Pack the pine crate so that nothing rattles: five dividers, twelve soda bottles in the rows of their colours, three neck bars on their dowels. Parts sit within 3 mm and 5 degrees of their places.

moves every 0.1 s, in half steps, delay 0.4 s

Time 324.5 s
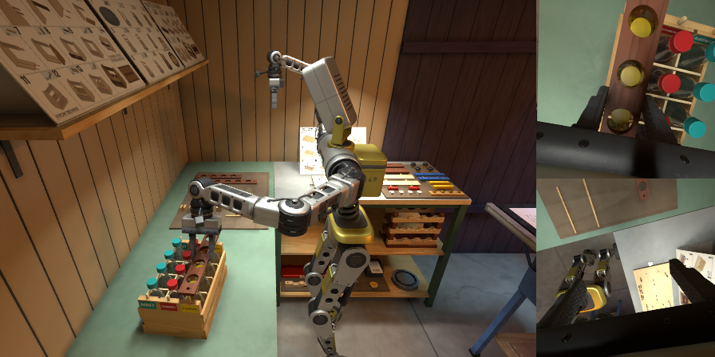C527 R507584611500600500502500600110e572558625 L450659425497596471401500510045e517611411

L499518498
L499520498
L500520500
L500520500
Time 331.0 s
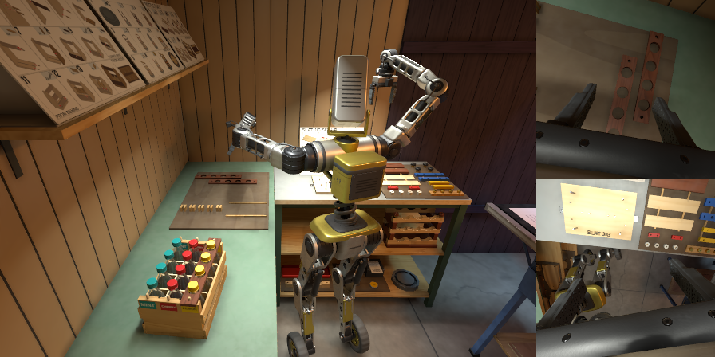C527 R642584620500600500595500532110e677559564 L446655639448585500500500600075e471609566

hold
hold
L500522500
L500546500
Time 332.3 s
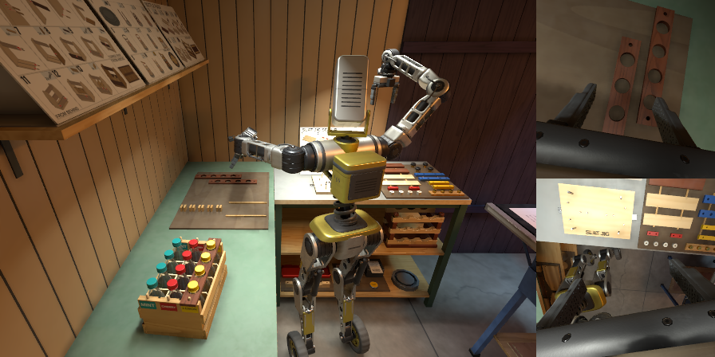C527 R642584620500600500595500531110e677558564 L447681639448585500500500600075e473623569

hold
L500500500
L500500500
L500504500500500500482
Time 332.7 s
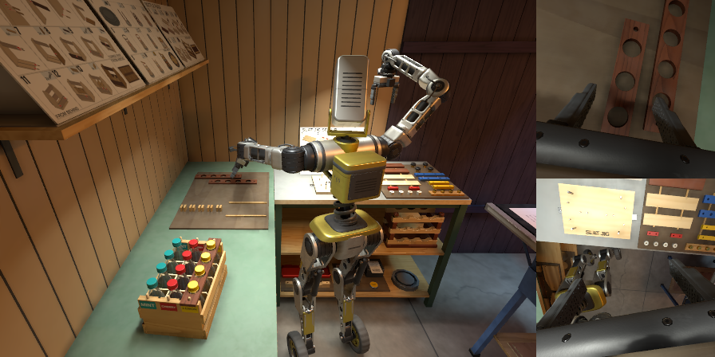C527 R642584620500600500595500531110e677558564 L447693639448585500500500600075e475627570

L500526500
L501548498
L501552498
L500540500
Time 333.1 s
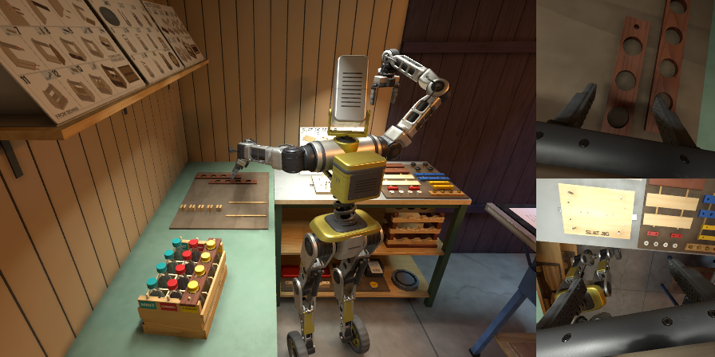C527 R642584620500600500595500531110e677558564 L447693639448585500500500600070e475628570

L500522500
hold
hold
L500500500500502500460
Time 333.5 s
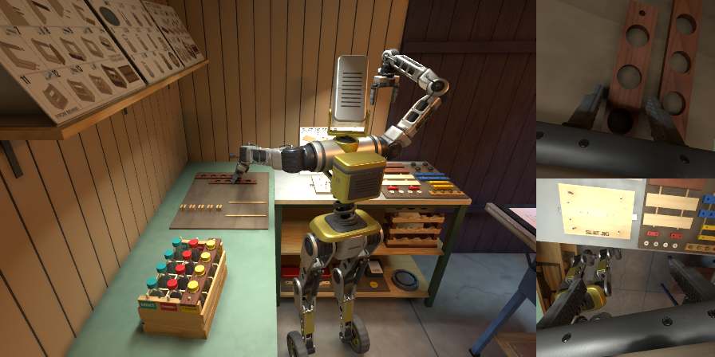C527 R642584620500600500595500531110e677558564 L446703639448585500500500600057e478633571

L500500500500502500460
L500500500500500500460
L500500500500498500490
L500496500500500500490
L500478500500500500490
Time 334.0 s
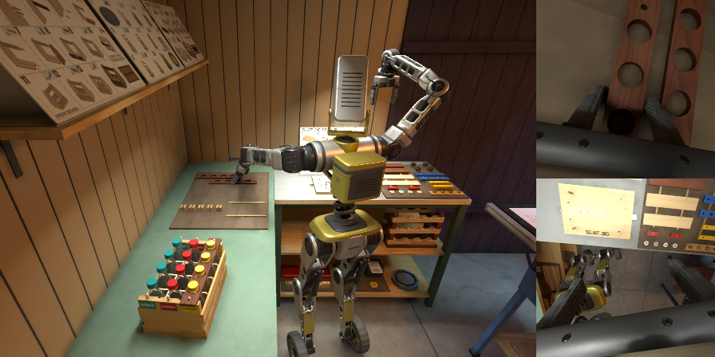C527 R642584620500600500595500531110e677558564 L447704639448585501501500600045e478633571

L500452500
L500430500
L498414499
L499404498
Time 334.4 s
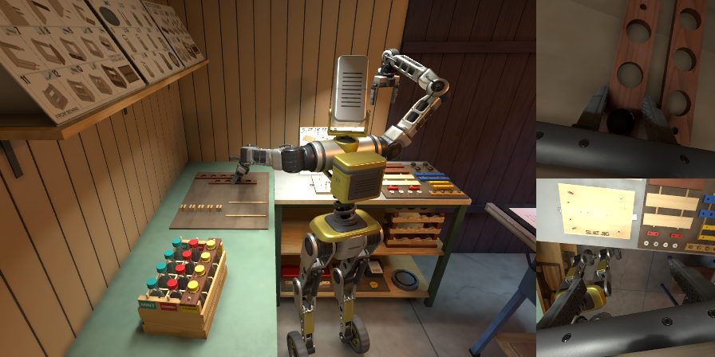C527 R642584620500600500595500531110e677558564 L447703639448585500501500600045e477632570

L497400495500498500500
L494400490500496500500
L494404486500494500500
L486408475500490500500
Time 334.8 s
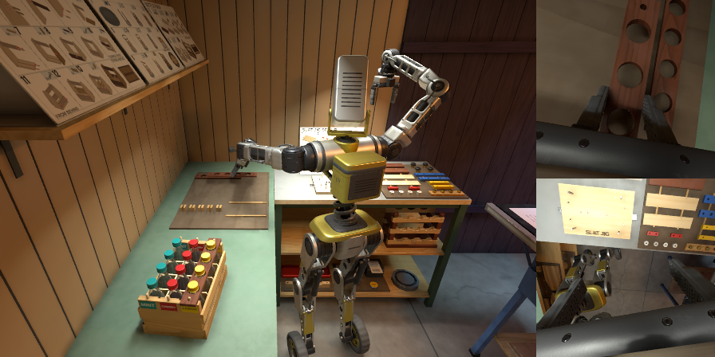C527 R642584620500600500595500531110e677558564 L446687639448585500501500600045e472623568

L478418460498486499500
L466450436498478499500
L455482418500470500500
L451504415500468500500e464494444
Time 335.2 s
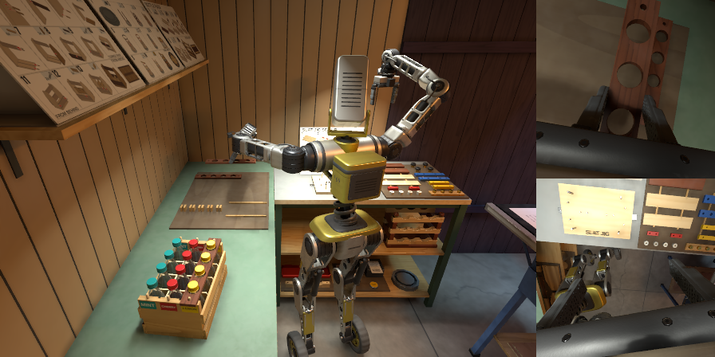C527 R642584620500600500595500531110e677558564 L445662635448585498496499600045e468613564

L456510421500472500500e469498449
L468510439498478499500
L479510459498484499500
L490506478
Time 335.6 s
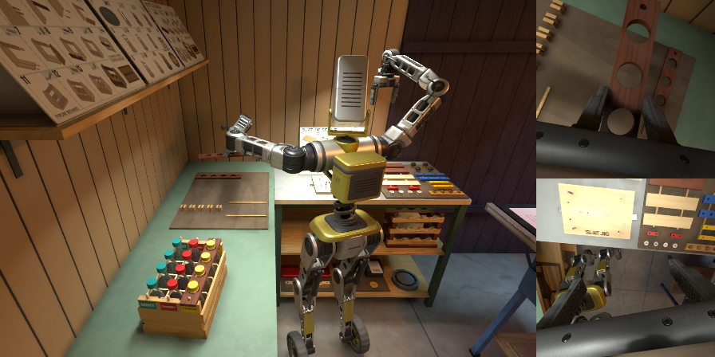C527 R642584620500600500595500531110e677559564 L437656621449585489479499598045e461610554

hold
hold
hold
B500500502
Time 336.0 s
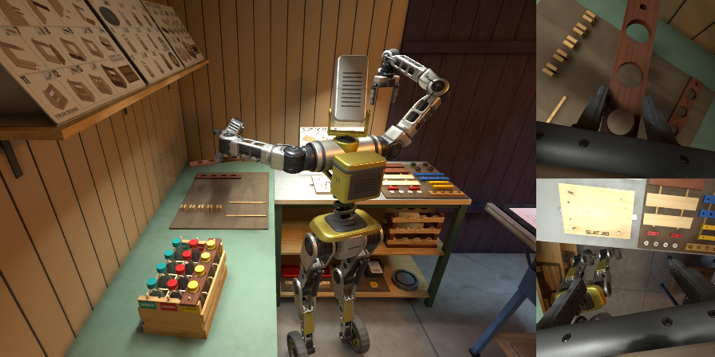C527 R642584620500600500595500531110e677558564 L431658609451585481464500593045e457611547

B500500508
B500500517
B500500526
L498500499500498500500 B500500534
R498500499 L499500498 B500500542
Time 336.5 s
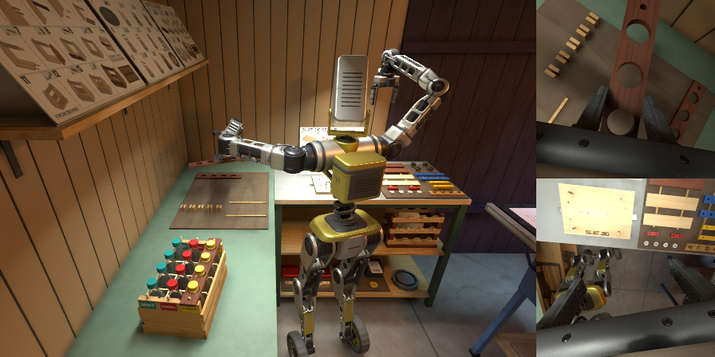C527 R642584620500600500595500532110e676558565 L430658608451585481464500593045e457611546

R498500501 L499500498 B500500550
B500500556
B500500562
B500500567
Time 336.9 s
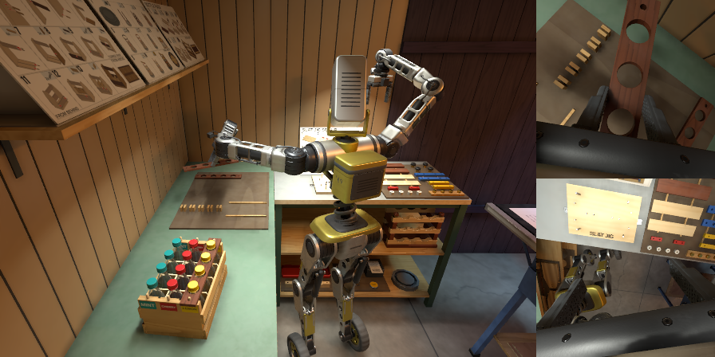C527 R633584625500600500592500540110e671558574 L423658594453585476455500589045e455611533

L501498498 B500500572
B500500575
B500500577
L500500500 B500500579
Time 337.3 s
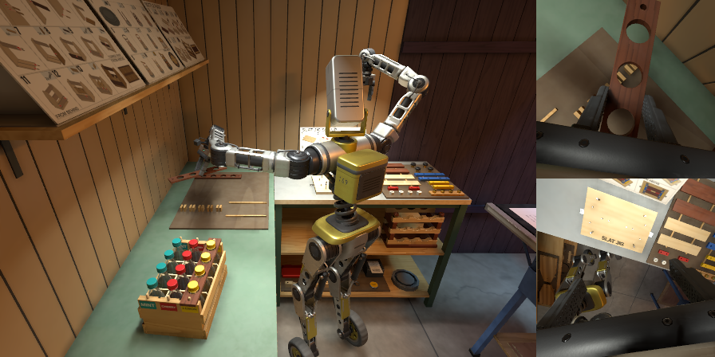C527 R613584633500600500583500556110e659558590 L412658564459585468440500580045e455611509

R500500500 B500500580
B500500580
B500500578
B500500575
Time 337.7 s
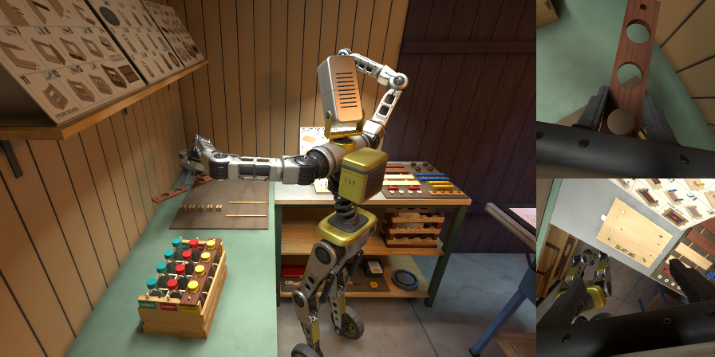C527 R585584637500600500568500574110e640558607 L406658523467585459423500563045e461611479

B500500572
B500500568
B500500563
B500500557
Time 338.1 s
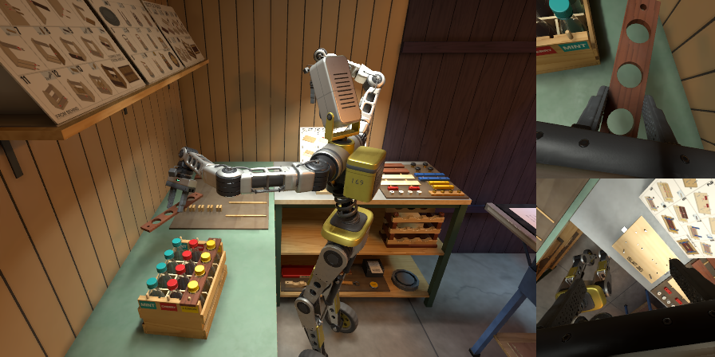C527 R553584634500600500545500589110e618558619 L412658476479585452408500540045e475611451

L499500502 B500500550
R502500501 B500500543
B500500535
L499498502 B500500527
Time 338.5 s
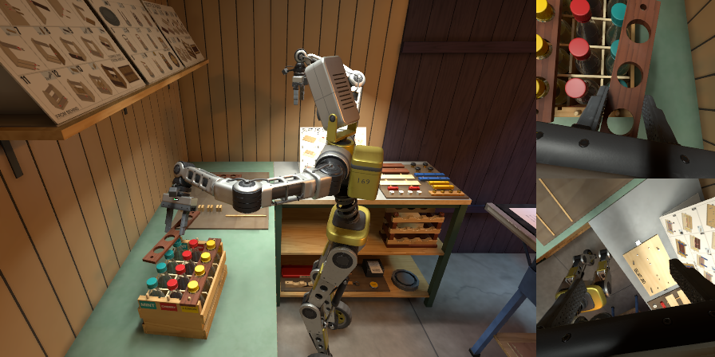C527 R534584627500600500529500596110e598558624 L423658446488585449403500523045e491611432

B500500518
B500500509
R501500502 L499500502
hold
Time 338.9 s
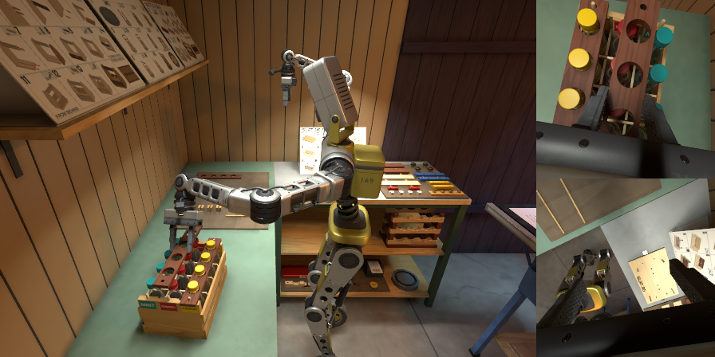C527 R521584620500600500516500599110e586558625 L433658427495585448401500511045e501611422

L499500502
hold
hold
L496510507500502500500
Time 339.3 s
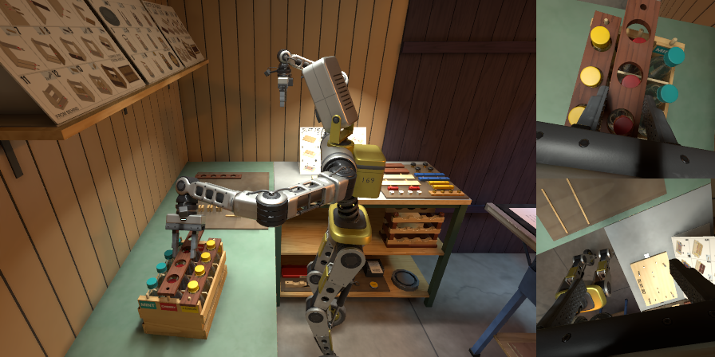C527 R519584619500600500514500599110e584558626 L435658424496585448400500508045e502611421

L490518512500504500500
L494522507
L498520501
L500520500
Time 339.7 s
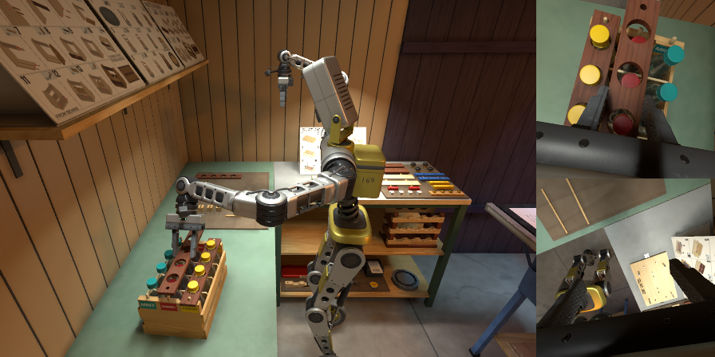C527 R519584619500600500514500599110e584558626 L435659425496585448400500509045e502611422

L500520500
L500520500
L500520500
L500522500
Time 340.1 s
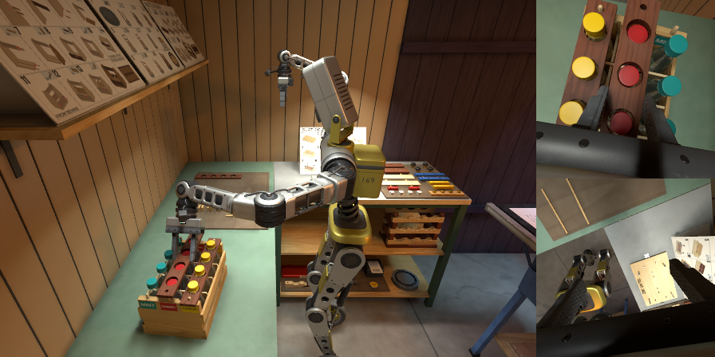C527 R519584619500600500514500599110e584558626 L434663426495585448401500510045e501613423

L500520500
L500512500
hold
L500506500500500500500
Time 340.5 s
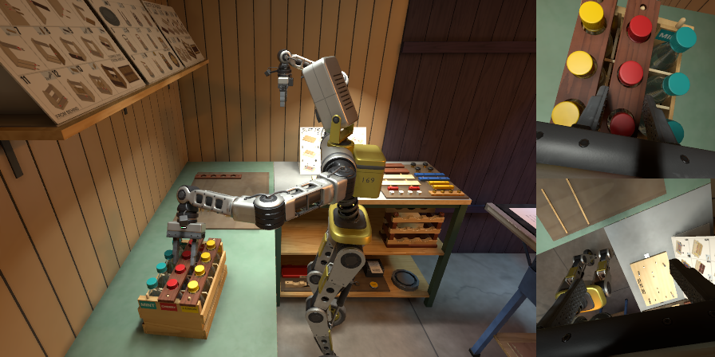C527 R519584619500600500514500599110e584558626 L434668426495585448401500510045e501615423

hold
L500506500500500500510
L500506500500500500506
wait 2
L502494501
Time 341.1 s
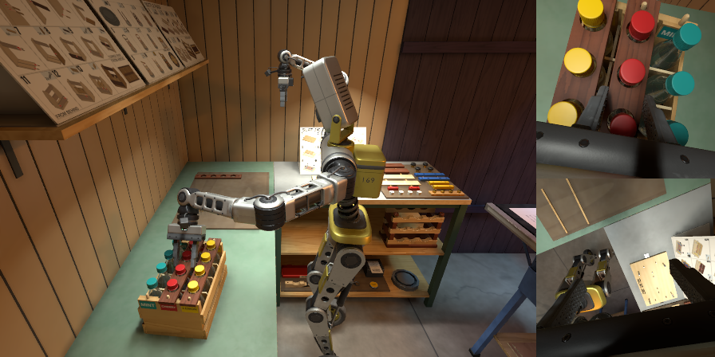C527 R519584619500600500514500599110e584558626 L434669426495585448401500510045e501616423

L500472500
L499446498
L502430484
L505430466500498500524
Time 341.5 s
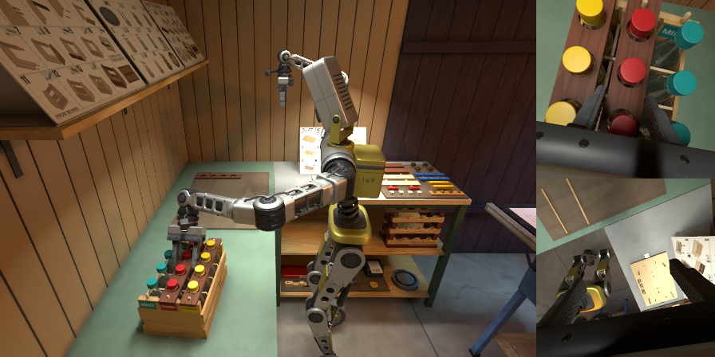C527 R519584619500600500514500599110e584558626 L434670426495585448401500510051e501616423

L508456434
L512486406500496500500
L514502394500494500500
L513504396
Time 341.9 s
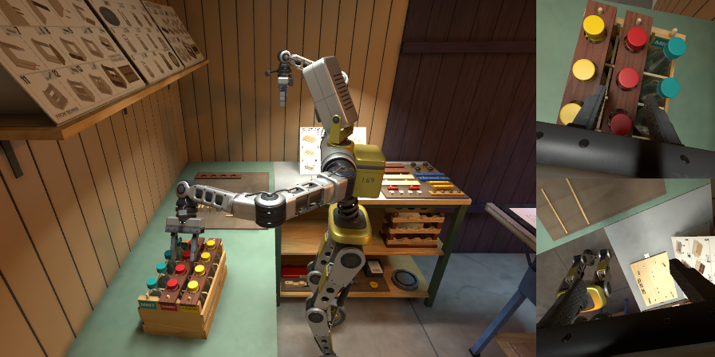C527 R519584619500600500514500599110e584558626 L434657424495585448400500510051e503611421

L512506399500496500500
L513504404500496500500
L509504424
L507502448498498501500
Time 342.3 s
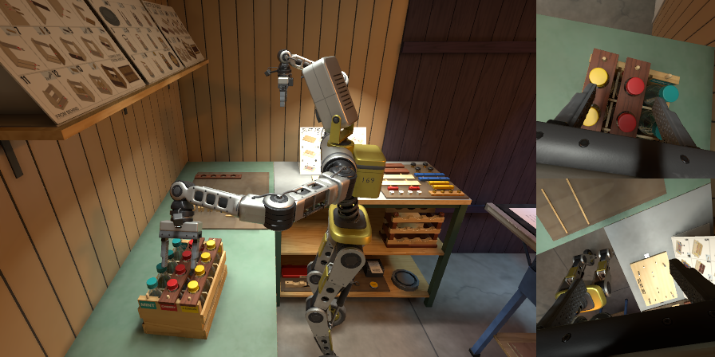C527 R519584619500600500514500599110e584558626 L437654403497585448400500507075e510611413

L503500474
hold
hold
hold
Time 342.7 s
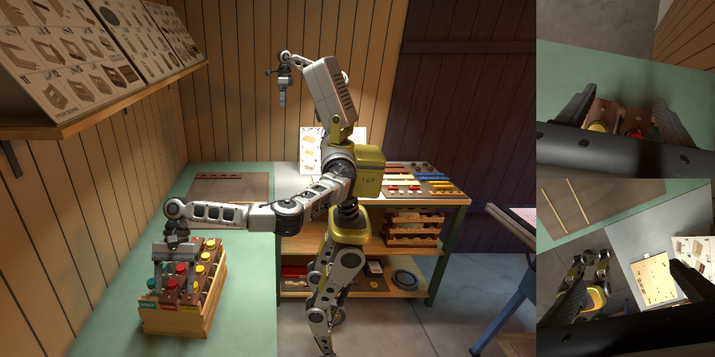C527 R519584619500600500514500599110e584558626 L440655384498586448400500505075e513611410

B500500498
B500500494
B500500487
B500500480
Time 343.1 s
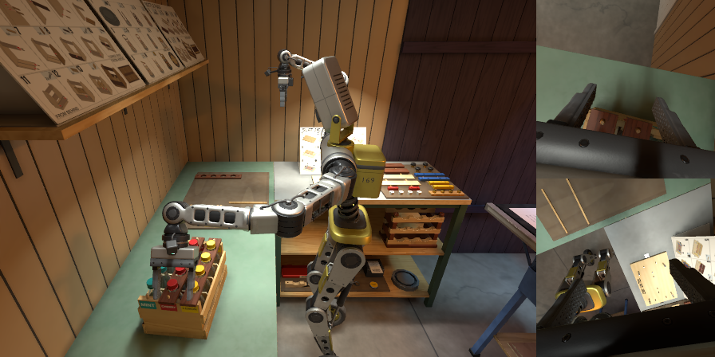C527 R519584619500600500514500599110e584558626 L440655382498585447400500504075e513611410

L498500501 B500500473
B500500467
R502500501 L499500502 B500500461
B500500455
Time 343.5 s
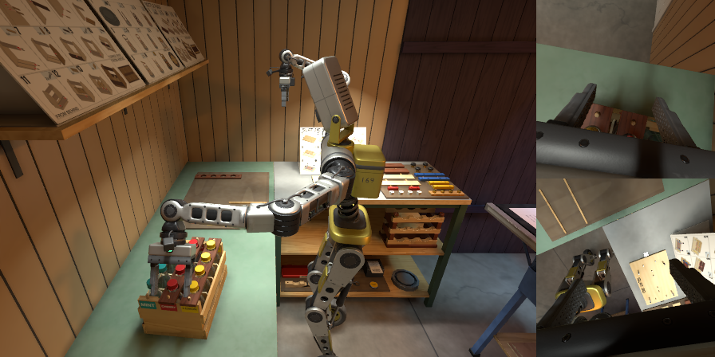C527 R523584621500600500518500598110e588558625 L435655388496585448400500508075e509611413

L499500502 B500500449
B500500443
L499500502 B500500439
R501500502 B500500435
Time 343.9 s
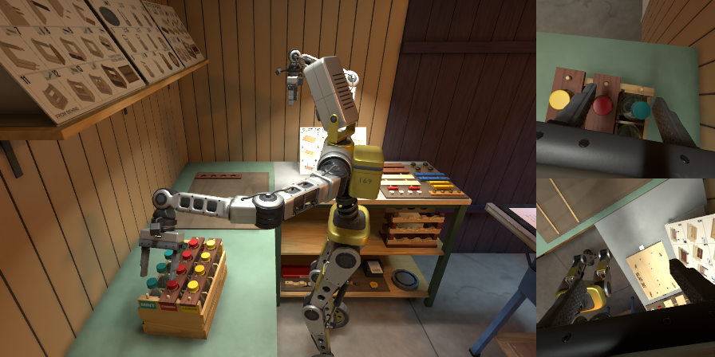C527 R537584629500600500531500595110e601558624 L417655409489585449402500521075e497611422

B500500431
L499498502 B500500427
B500500424
B500500422
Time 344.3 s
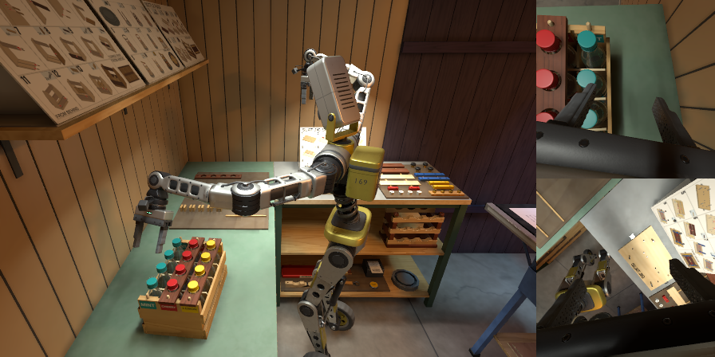C527 R559584635500600500549500587110e620559618 L399655444479585452408500540075e480611440

B500500420
R501500498 L500500500 B500500419
B500500418
B500500418
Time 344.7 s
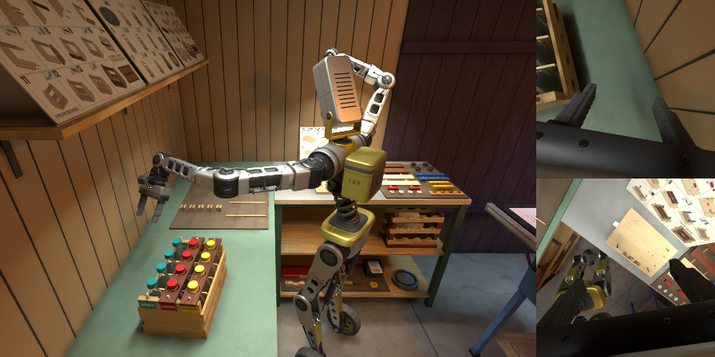C527 R584584637500600500566500575110e642559607 L387655483469585457419500558075e463611466

B500500418
B500500419
B500500421
B500500423
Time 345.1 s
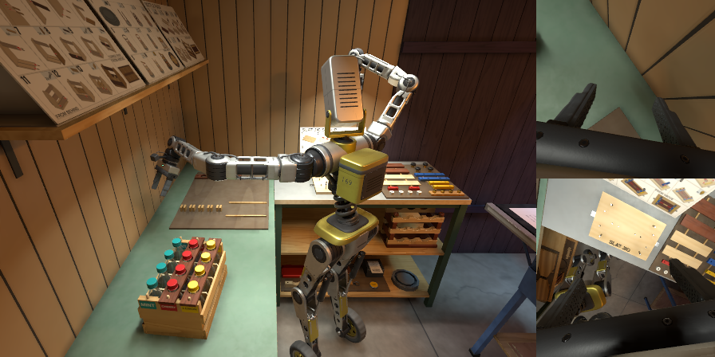C527 R613584633500600500583500556110e662559588 L384655533460585466436500577075e454611498

B500500425
B500500428
B500500433
B500500437
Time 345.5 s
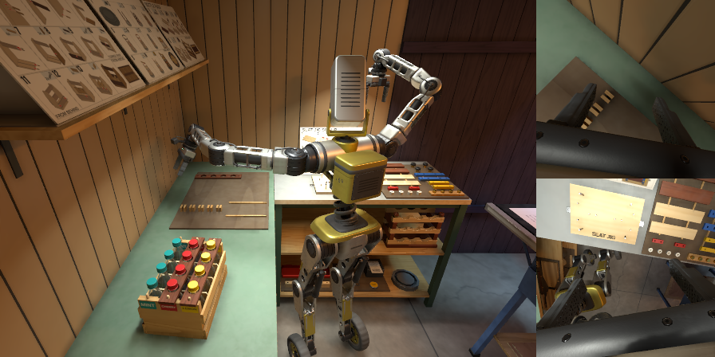C527 R639584621500600500594500534110e676559567 L393655582453585477457500590075e452611530

B500500441
B500500446
R499500502 L499500498 B500500452
B500500458
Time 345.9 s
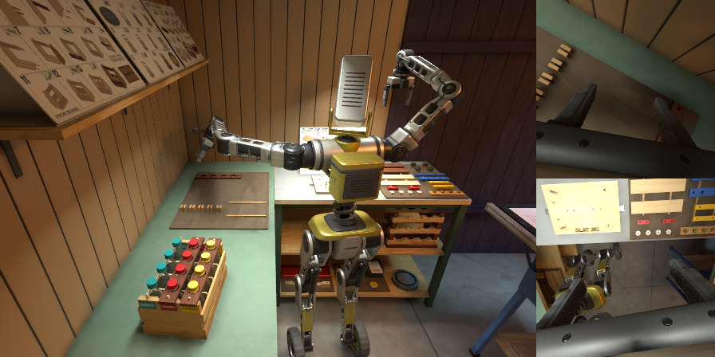C527 R659584607500600500599500513110e683559545 L410655620449585488477500597075e457611557

B500500463
B500500469
B500500476
L498500499 B500500484
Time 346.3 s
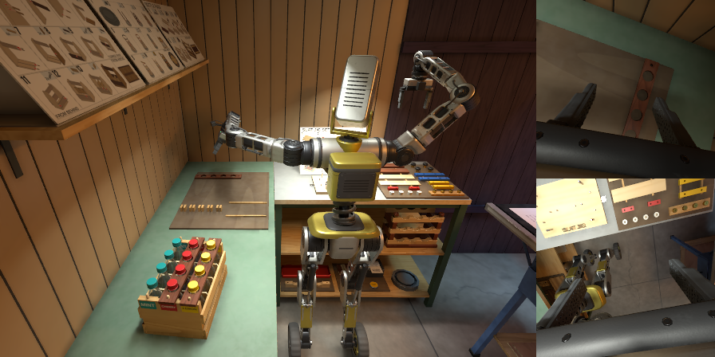C527 R672584594500600500600500498110e686559530 L427655645447585496492500600075e464611575

R498500501 L497500497 B500500490
hold
hold
L500504500
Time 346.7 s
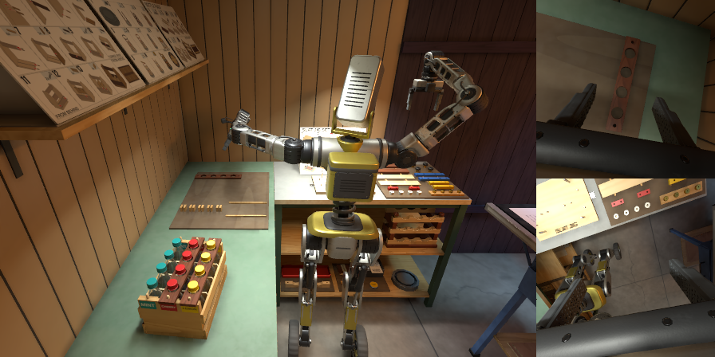C527 R677584587500600500600500490110e686559522 L437655656447585500500500600075e468611584

L500522500
L498544499
L498566499
L498580499
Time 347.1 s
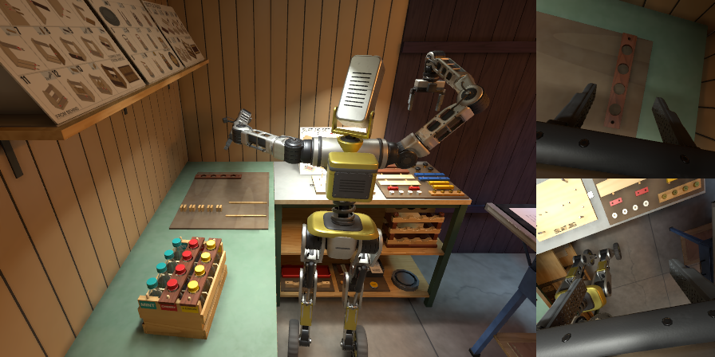C527 R677584586500600500599500490110e686558521 L438656657447585500500500600075e468612585

L498586499
L498588499
L500584500
L500576500
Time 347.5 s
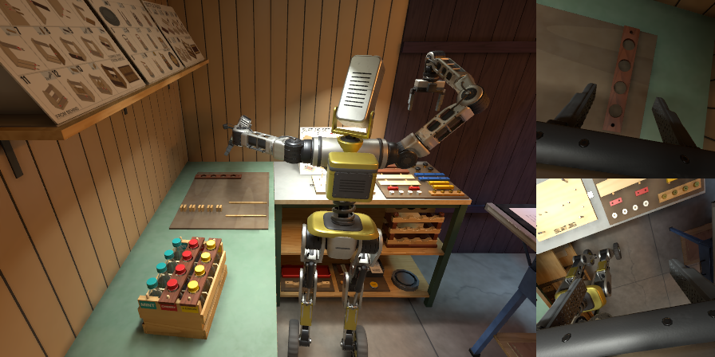C527 R677584586500600500599500490110e686558521 L437669657447585500500500600075e468616585

L500558500
L500540500
L500520500
hold
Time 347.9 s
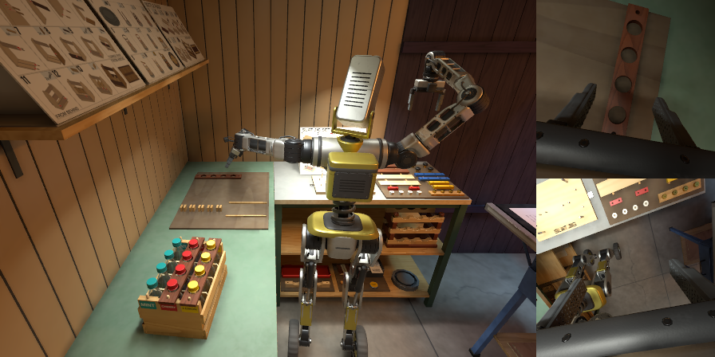C527 R677584586500600500599500490110e686558521 L437687657447585500500500600075e470623587

hold
hold
hold
hold
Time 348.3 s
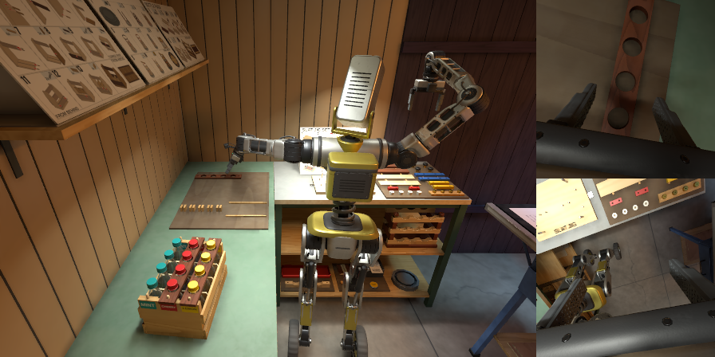C527 R677584586500600500599500490110e686558521 L437693657447585500500500600075e472625588

L500498500
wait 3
L500526500500498500482
L500552500
L500554500
L500542500
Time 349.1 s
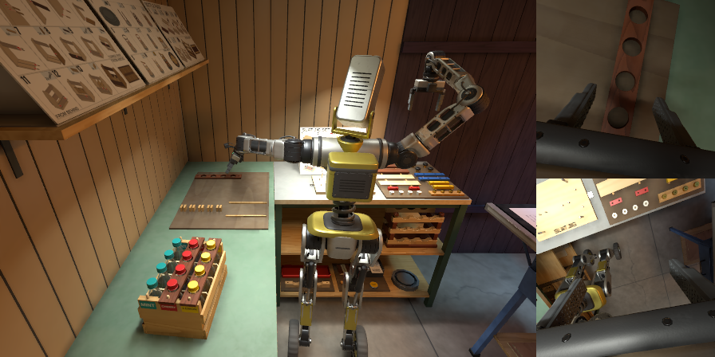C527 R677584586500600500599500490110e686558521 L437693657447585500500500600075e471625587

L501522498
hold
L500500500
hold
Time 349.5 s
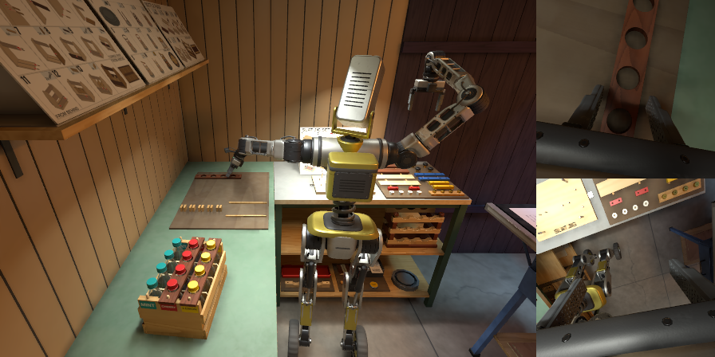C527 R677584586500600500599500490110e686558521 L437702657447585500499500600057e475630590

L500500500498500499460
L500500500498500499460
L500500500500500500460
L500500500500500500490
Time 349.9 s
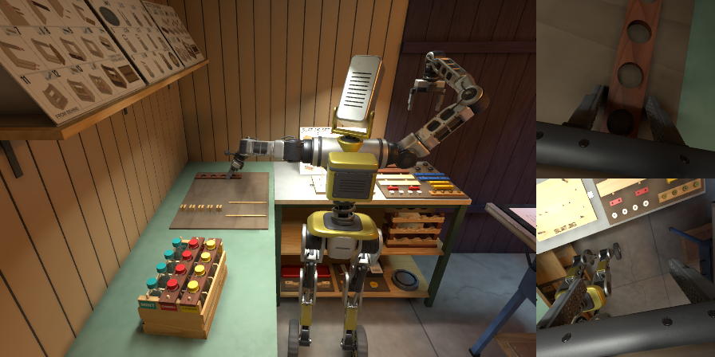C527 R677584586500600500599500490110e686558521 L437704656447585500500500600057e475631590

L498496499500500500490
L498476499500500500490
L500450500
L502424501
L502408499500498500500
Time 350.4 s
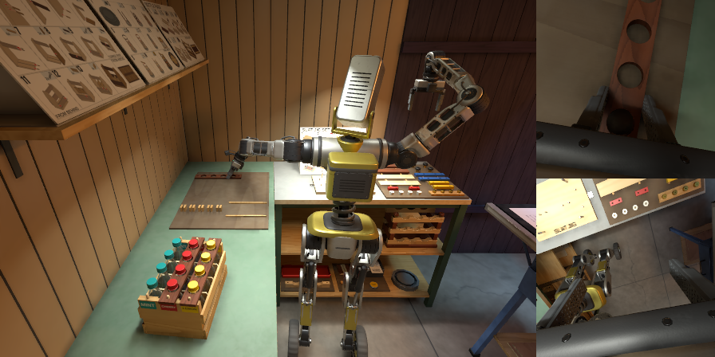C527 R677584586500600500599500490110e686558521 L437704657448585499500501600045e475631590

L507402496500496500500
L515400492500494500500
L524400488500492500500e486458490
L534406483500488500500
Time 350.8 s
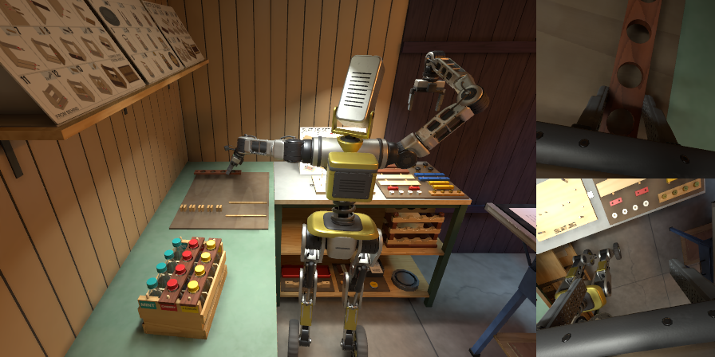C527 R677584586500600500599500490110e686558521 L437691656448585500499500600045e471624587

L547422474498482499500
L559442469498478499500
L556466470499478502500
L544486477500484500500
